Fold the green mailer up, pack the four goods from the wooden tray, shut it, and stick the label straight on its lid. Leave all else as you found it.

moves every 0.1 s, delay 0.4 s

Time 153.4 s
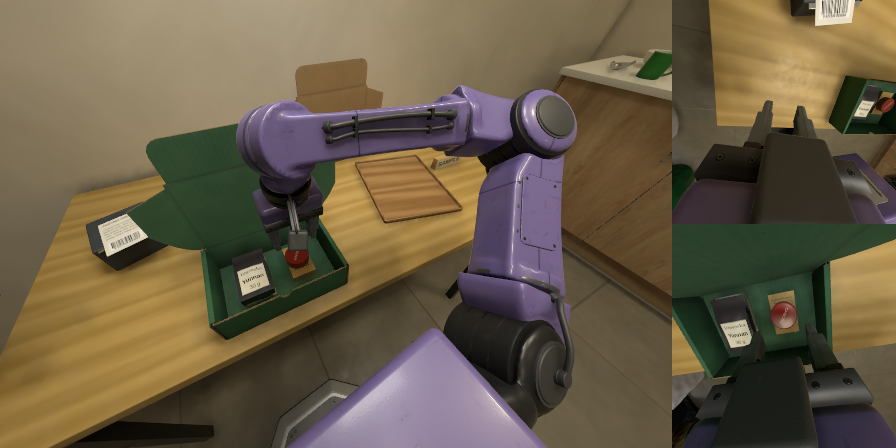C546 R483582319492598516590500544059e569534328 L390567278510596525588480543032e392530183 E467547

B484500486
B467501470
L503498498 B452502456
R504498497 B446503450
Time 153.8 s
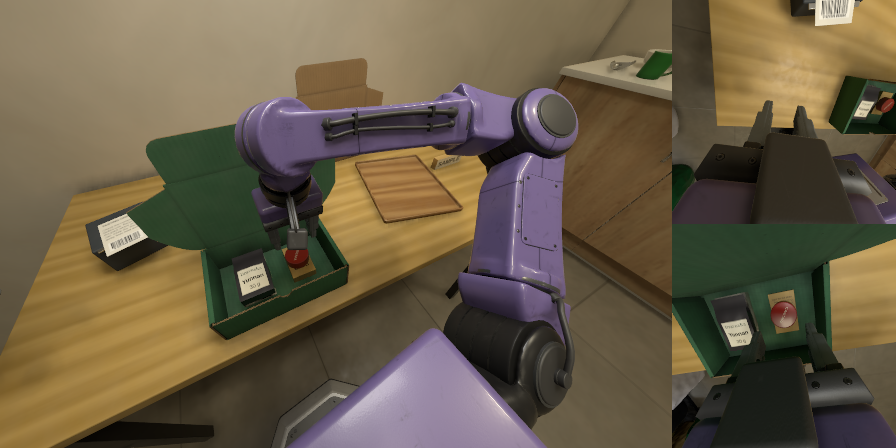C546 R483581319492598516590500544059e569534328 L390567278510596525588480543032e392530183 E467547

R503499499 B448502454
B458502463
B474501477
R498501502
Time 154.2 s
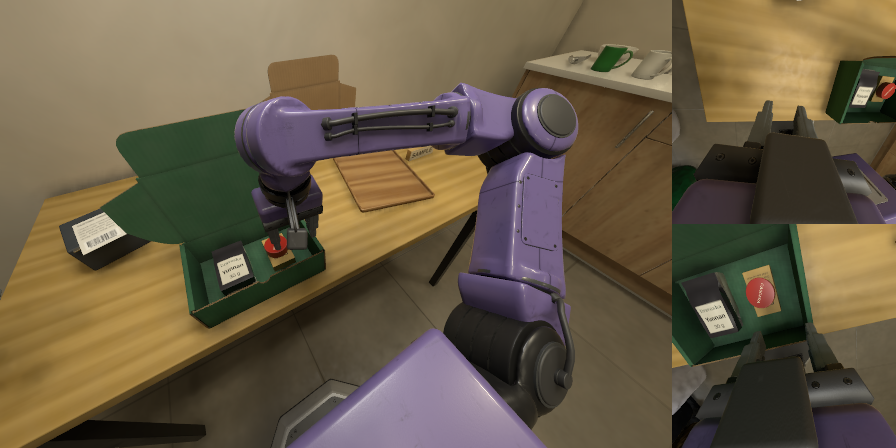C546 R482581319492598516590500544059e568534328 L390567278510596525588480543032e391530183 E467547

R497502502 L498501502
hold
L499500499
hold
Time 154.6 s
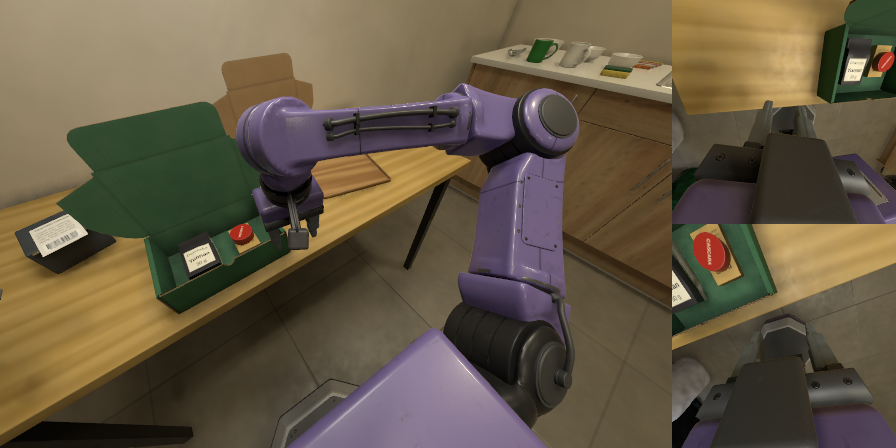C546 R483581319492598516590500544059e568534329 L390566278510596525588480543032e391530184 E467547

hold
R500500501
hold
hold
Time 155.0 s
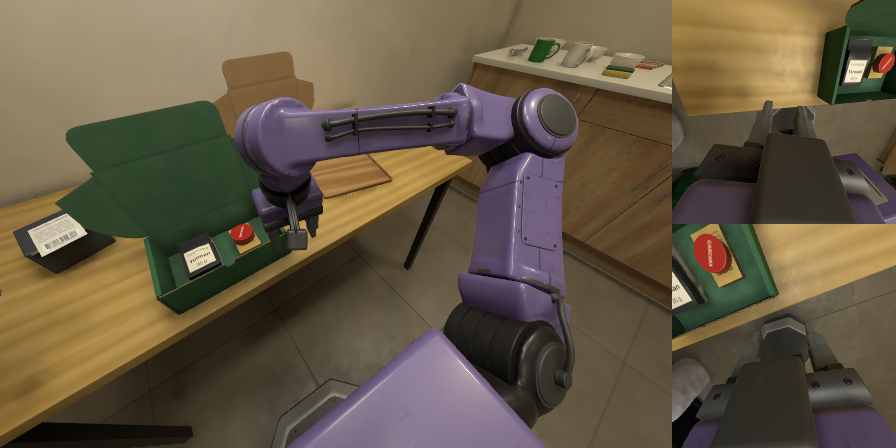C546 R483581319492598516590500544059e569534328 L390567278510596525588479543032e392530183 E467547

hold
hold
E501499
E515497
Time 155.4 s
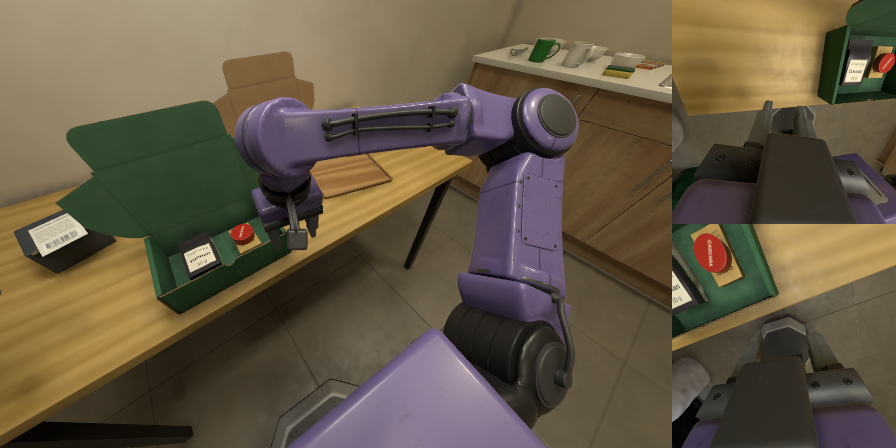C546 R483581319492598516590500544059e569534328 L390567278510596524588479543032e392530182 E467547

E544492
E579486
E609481
E624478
E620479
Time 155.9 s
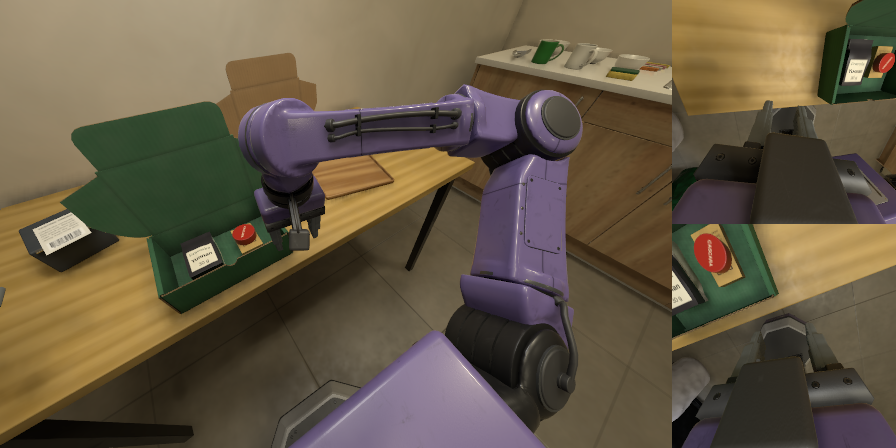C546 R487581320493598516592500540059e573534324 L392567283512596524590480539032e390530188 E470547

E598483
E563489
hold
hold
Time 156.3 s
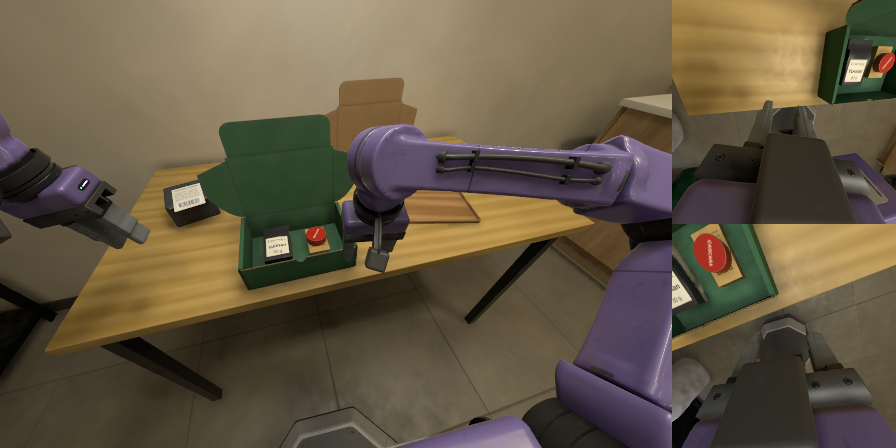C542 R523583318500598517600500501059e604535289 L422568321520596518598480501032e382532234 E493543

hold
hold
hold
hold
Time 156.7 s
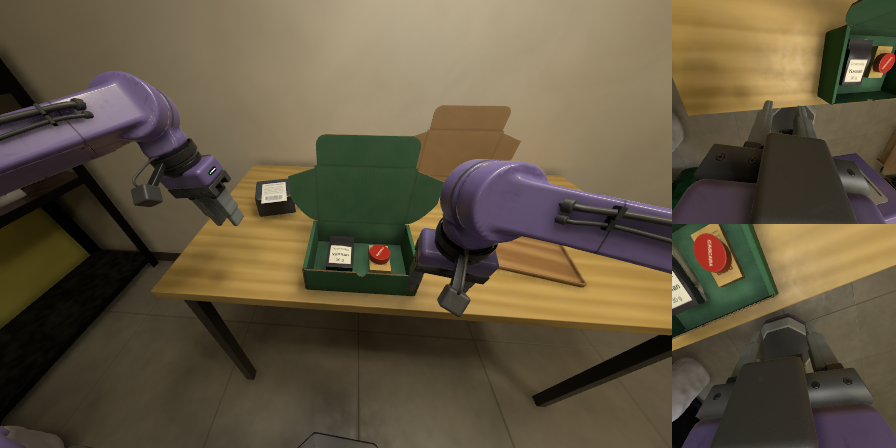C539 R546584309504598517597500474059e617536258 L450569339524596512595480475032e388533266 E508540

R504489513501488499481 L507495506503510502508e504501511
R508479525502476497500 L514490513505519504500e509502521
R512470537503465496500 L520485519507527505500e515501529
R514467541503461495500 L523484522508530505500e519498529
R514465542503459495500 L523483522509532505500e522495526
R514465542503459495500 L523483522509532506500e524492524
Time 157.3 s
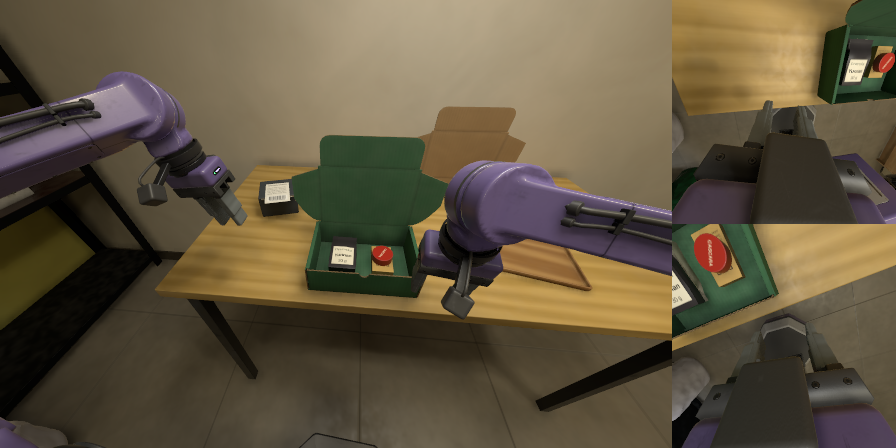C539 R547584309504598517597500475048e617536257 L451569340524596511594480472040e388533267 E509540

R513465542504459496500 L524483522509532506500
R514465542504459496500 L524483523509532506500
R514466542504459496500e487507521 L524484523509532505500
R514467541504459495500e484507523 L524484522509532505500
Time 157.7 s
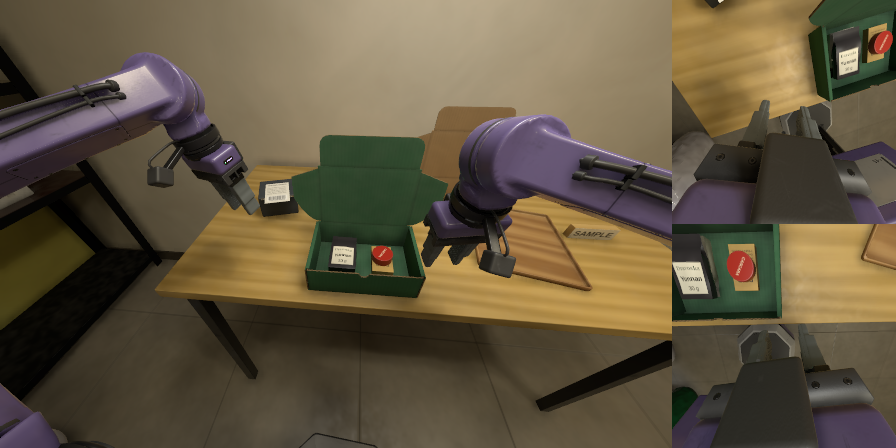C539 R551574320501598521599496513040e616539261 L457565346522597512582488445040e393532276 E509540

R513473541504459495500e482509525 L523486522509532506500
R513480541504459495500e481511525 L524489522509532506500
R513487541504459495500e480513525 L524492522509532506500
R514491541504459495500e478513525 L524493522509532506500
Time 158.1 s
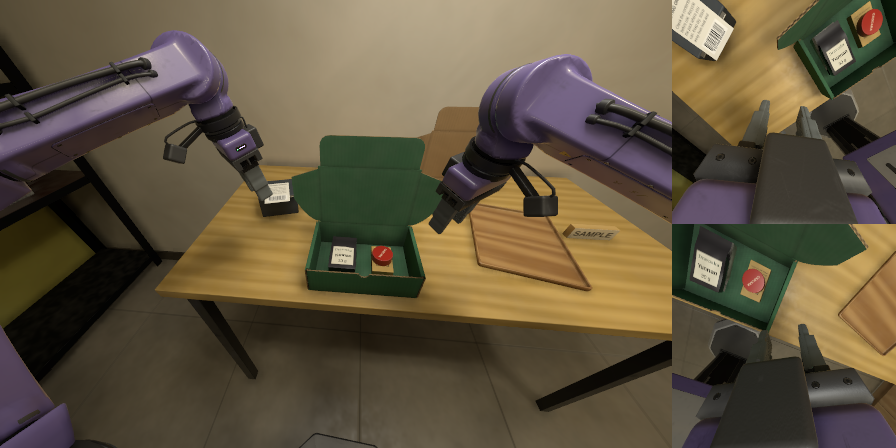C539 R555563333496597523584491553040e613541267 L464559353520597514559499419040e402530283 E509540

R513494541504459495500e474512526 L524494522509532505500
R512495539504462496500e471509525 L522495521509530505500
R509497529503472497500 L517497516507522504500
R505499517502483498500 L510498509504513502500
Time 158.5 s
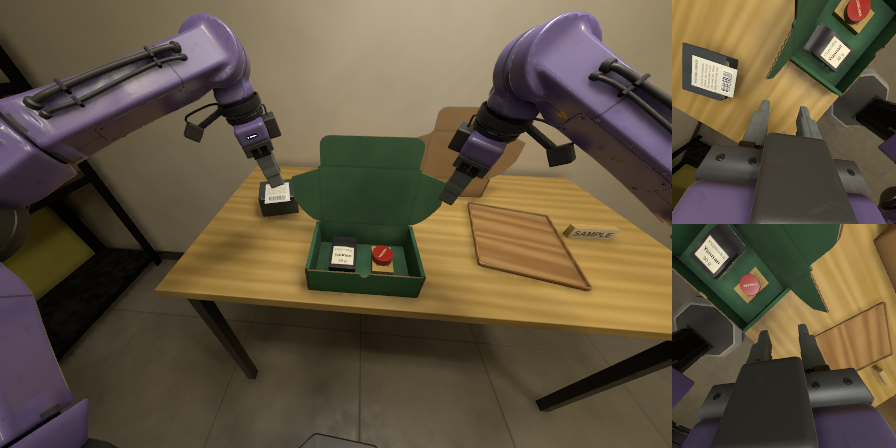C539 R559555346490597524553485583040e608544274 L471555359519597516528510405040e410529289 E509540

hold
hold
hold
hold
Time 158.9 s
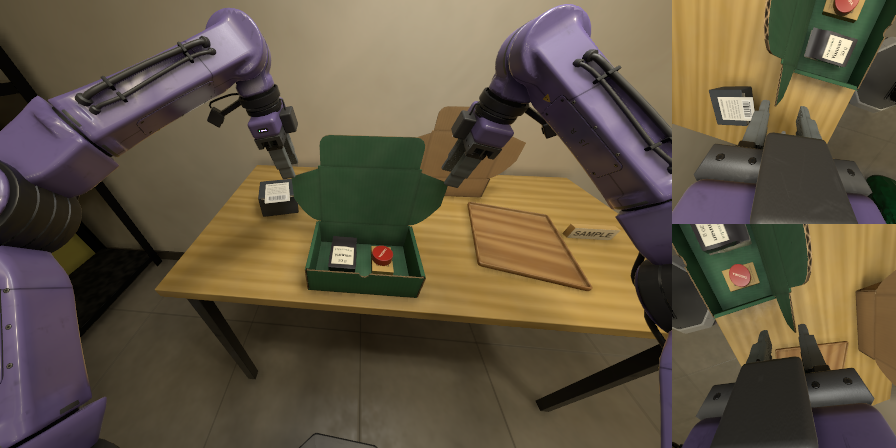C539 R563554358485596522515481597040e599547282 L478554366519597518496519402040e418531295 E509540

R499511503500502500500 L503512503
R497522505 L505523506
R496530507500502500500 L506531507500501500500
R496531507 L506530508
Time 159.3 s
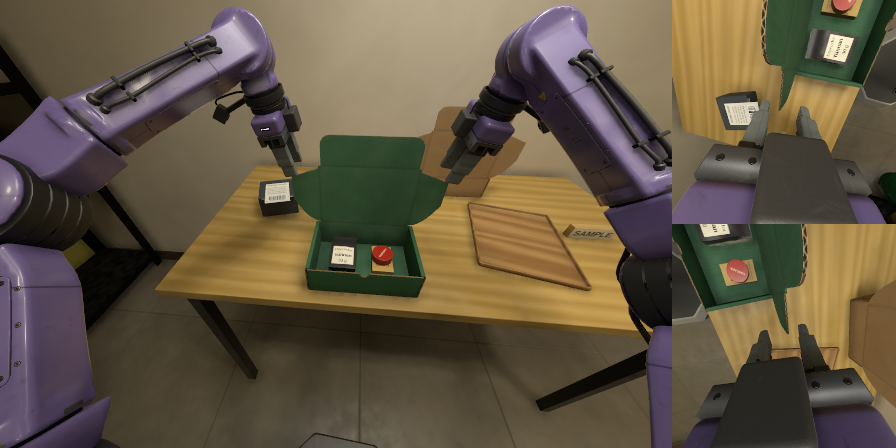C539 R563553360484596522508479598040e598547283 L479553367519596519491521403040e419531296 E509540

R497523505 L504522505
R498514502 L503513502
hold
L501502500
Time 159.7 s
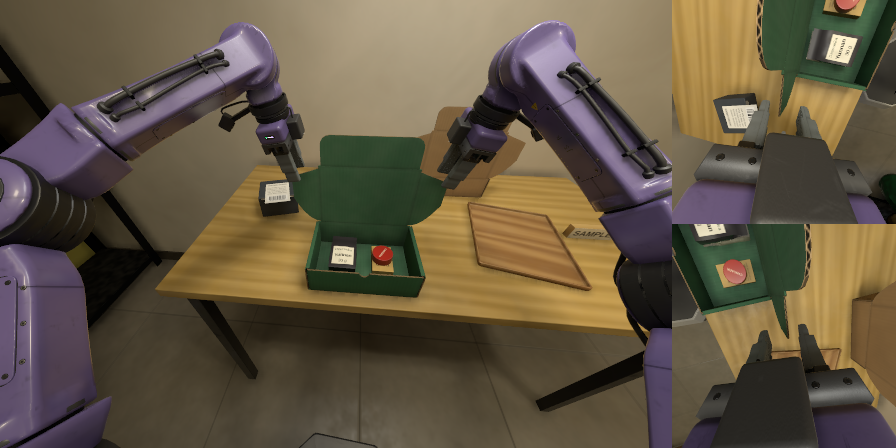C539 R562560361485596522510479597040e600551283 L481560368519596518491520403040e418533297 E509540

hold
hold
L500500500
hold
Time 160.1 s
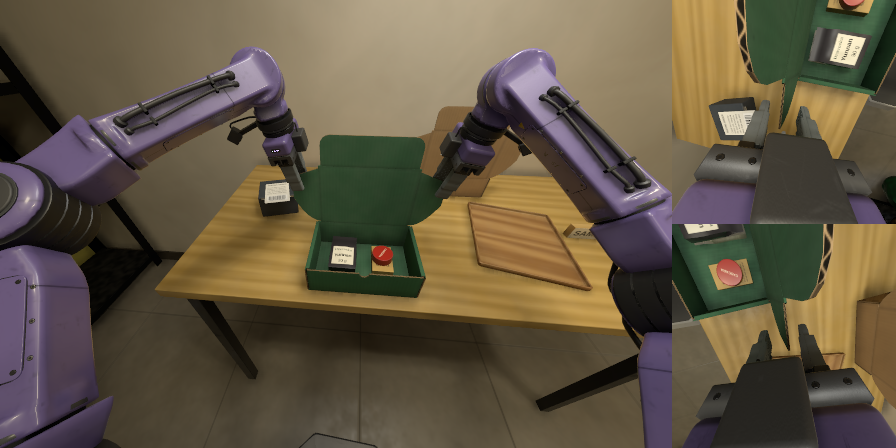C539 R562564362485596522510479597040e601553284 L482564369519596518490521403040e418534298 E509540

R500499500500500500460 L500500499500500500460
R500500498e501504501 L500500498
R499500495 L499500495
R499501491 L499500491
R499501486500502501500 L499500486501498500500
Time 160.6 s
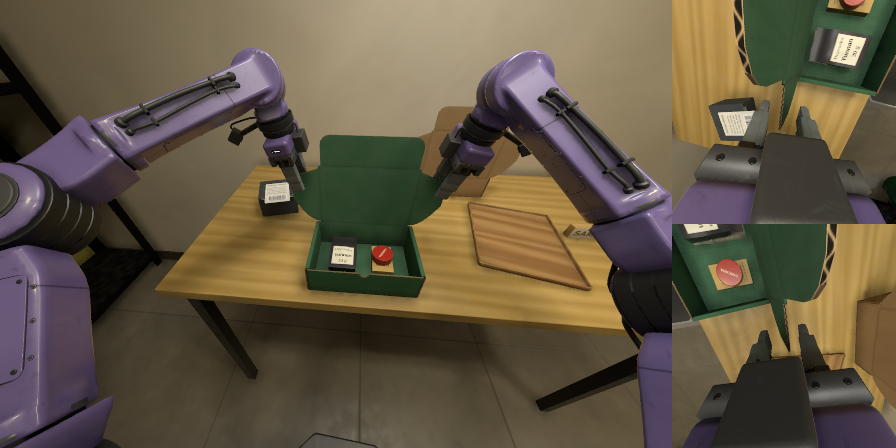C539 R562564362485596522510479597040e601553284 L482564369519596518490521403040e418534298 E509540

R498501481500512503500 L499501480500487498500
R497502477501525505500 L500502476500475495500
R494503476501538508500e524497481 L501504475499462492500
R491504476501546510500e522496481 L503505474499454490500
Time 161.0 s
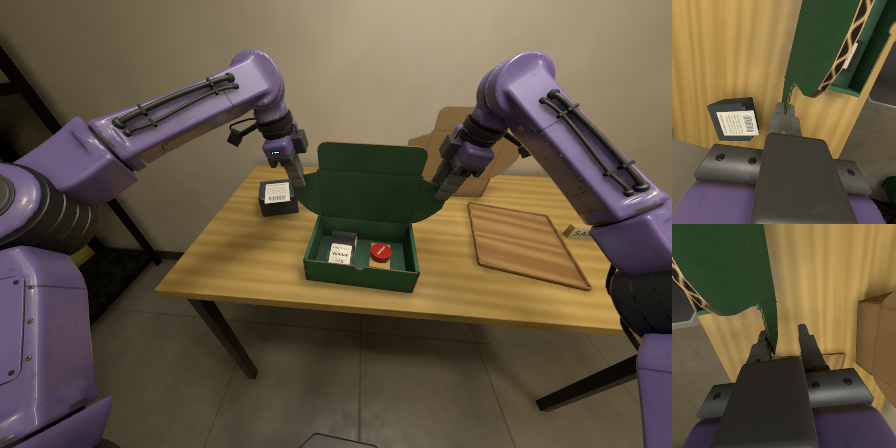C539 R562565361485596522510479597040e601554283 L482565368519596518490520403002e417534297 E509540

R488505477500551511500e517492482 L507505475498448489500
R486505479501554512500e513487483 L511505476498445488500
R483505482502556512500e507483485 L514505478499443487500
R480504484503556512500e501480489 L516505480500442487500
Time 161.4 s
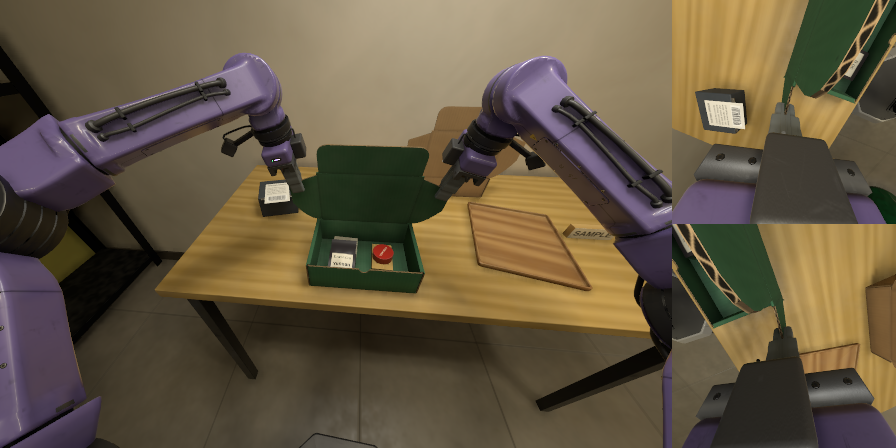C539 R561565355485595526530479593002e608554279 L481565362519596523511521403002e412532293 E509540

R478504487503556513500e495478493 L518505483501442487500
R478504490504556513500e490476496 L520504486502443487500
R478504493506554514500e488475497 L521505489503445486500
R479506493509550513500e489477496 L519506490506450486500e532475480
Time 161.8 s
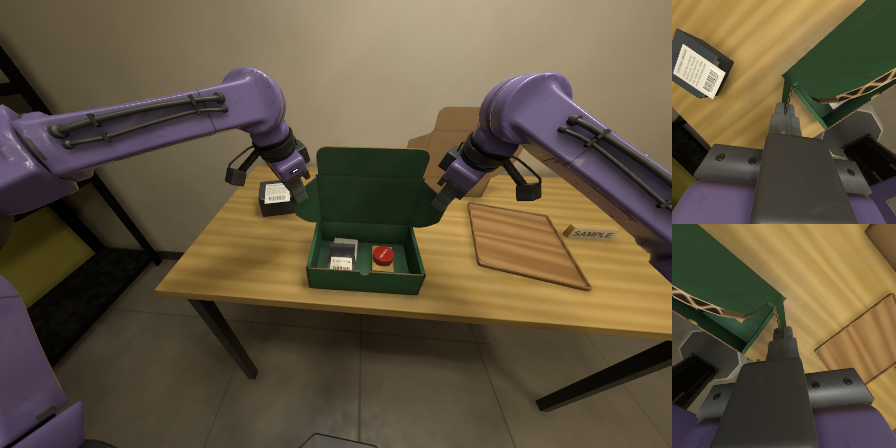C539 R557567348491594534577485563002e613551273 L484567355516594532563515424002e410525285 E509540

R485509490514536510500e499487492 L513510488512464488500e515484482
R491513486519521505500 L506515485518479491500e497493483
R496517483523508501500 L501519482523491495500e486498485
R498519482524503499500 L498521481524496497500e484500487
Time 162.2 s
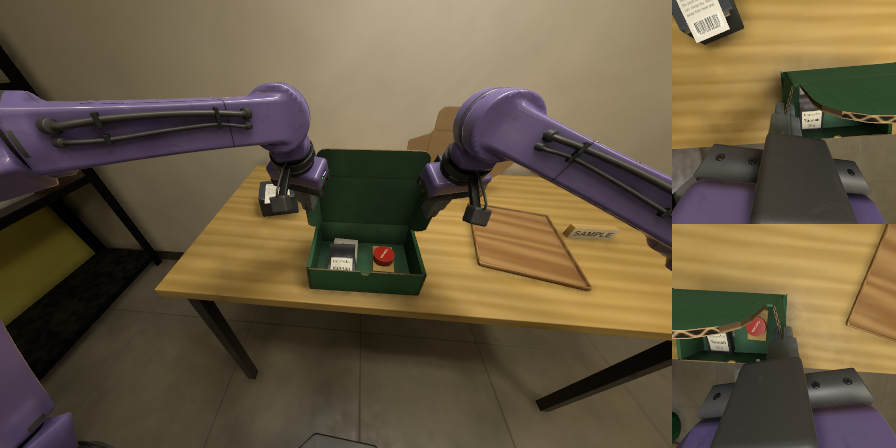C539 R550568344502591542600498501002e610543271 L490568350506591541598502481002e421514276 E509540

R499520483524501499500 L498522483524498498500e488500491
R499520485522501499500 L498521486522499498500e493501496
R500514489516500499500 L498516490516500498500e496501499
hold
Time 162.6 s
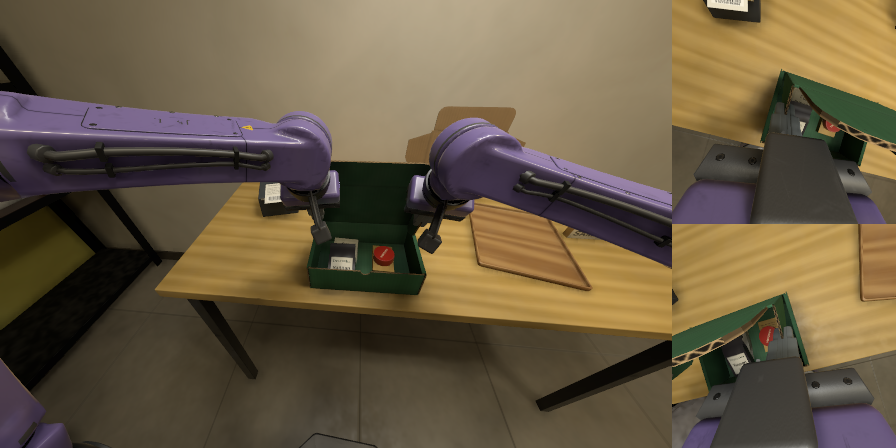C539 R546572341508583556597506478002e613542268 L493571346503583556600494504002e421512272 E509540

hold
hold
R500500500 L499501500500499500500
L499501500
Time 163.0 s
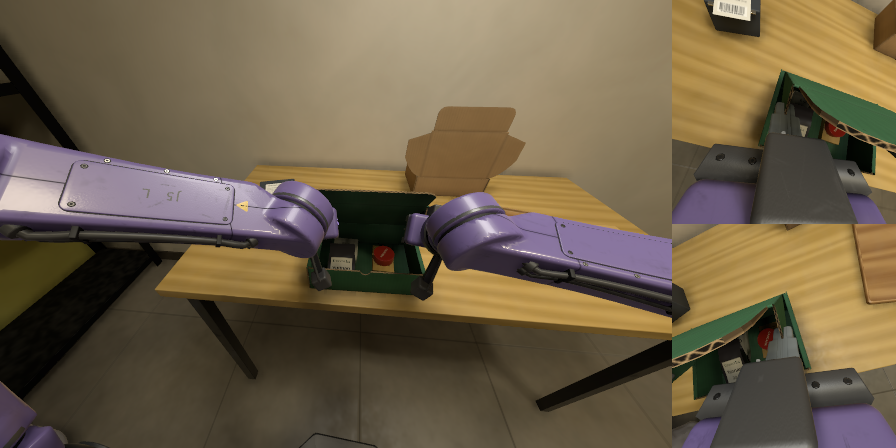C539 R546578337509566574597510479002e618546264 L493577341504567574600491503002e417512270 E509540

hold
R500499500499501501528
hold
hold
R500500500500500500500
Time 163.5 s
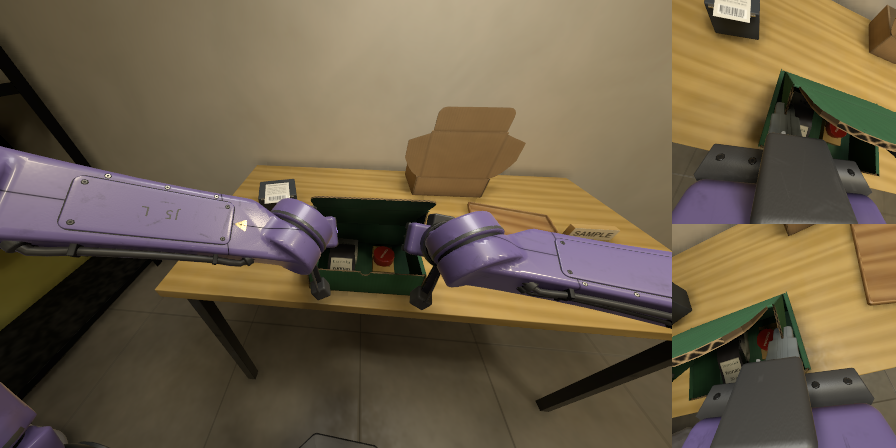C539 R546579336509564576597510480002e619547264 L493578341504564577599490503002e417512270 E509540

R500499499
R501493491500497498500
R502486483500496496500
R501480476
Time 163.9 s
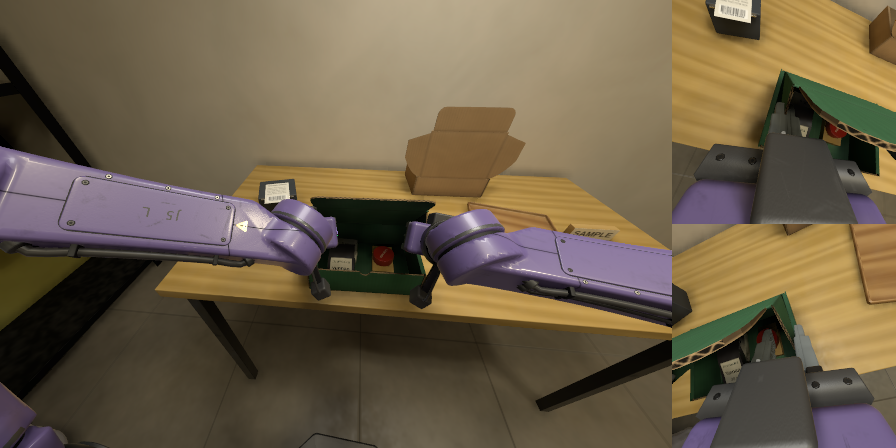C539 R546578336509564576597510479030e619547264 L492578341504564577599490503002e417512270 E509540

R498477474499497497500
R488472469497496497500
R477466465495494496500e487473494
R468460464493493495500e479466498
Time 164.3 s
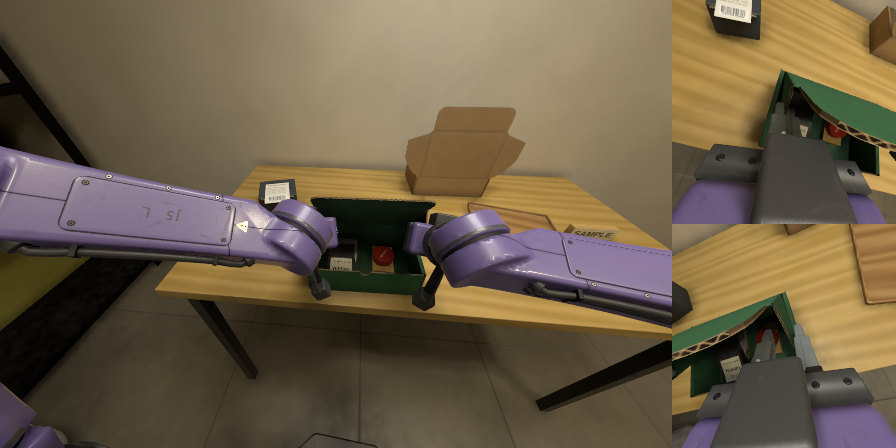C539 R546577334509564576598509481030e620546262 L492578341504564577599490503002e417512270 E509540

R463456468492493495500e471463501
R459453480492495497500e464461505
R457452494492497499500e457463509
R457458515493499500500e454471517
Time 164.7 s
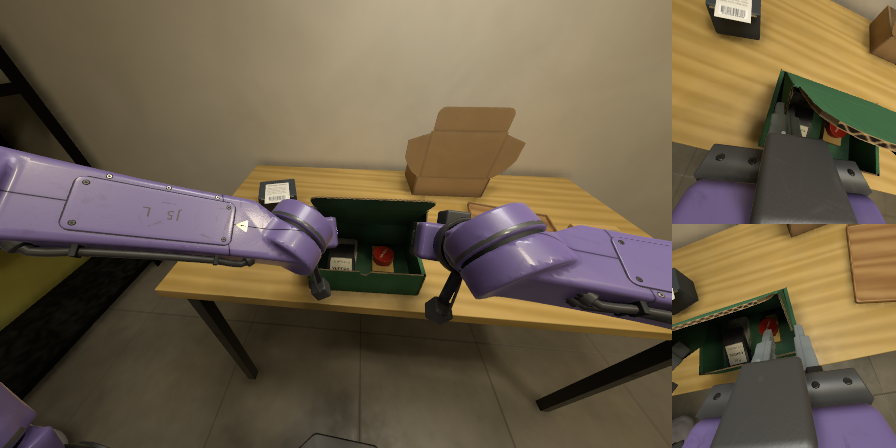C539 R544569325508565575599505485030e619541258 L492578341504564577599490503002e417512270 E509540

R461466530e455481523
R473479529497500500500
R485490520
hold
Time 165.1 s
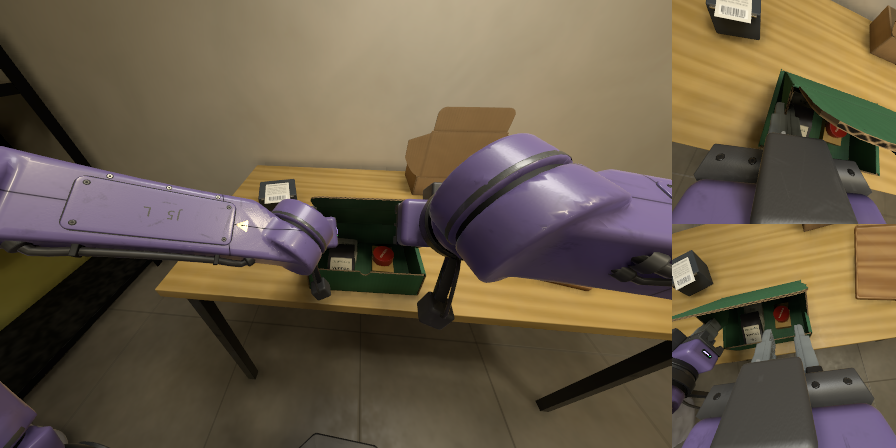C539 R532555317506571570600500491030e609529259 L492578341504564577600491503002e417512270 E509540

hold
hold
hold
hold
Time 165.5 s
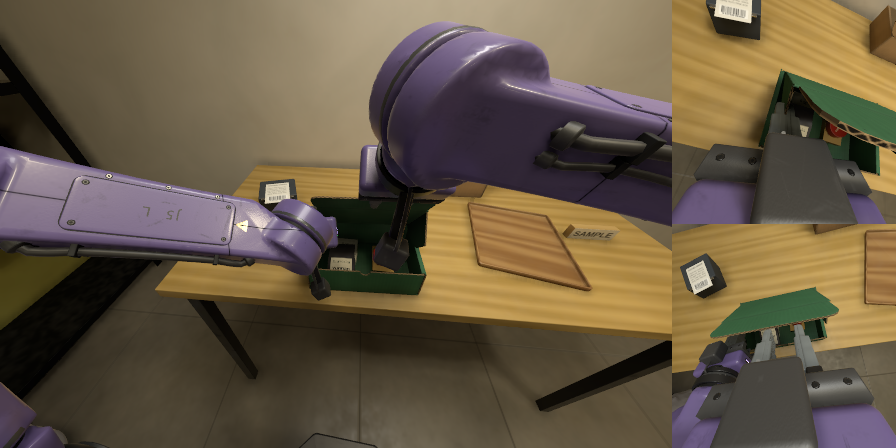C539 R523546325506574567600500491030e598524265 L493578340504564577599490503002e418512270 E509540

hold
R500505506
R500509511500499500500
R500512513
R500510511
R500507507
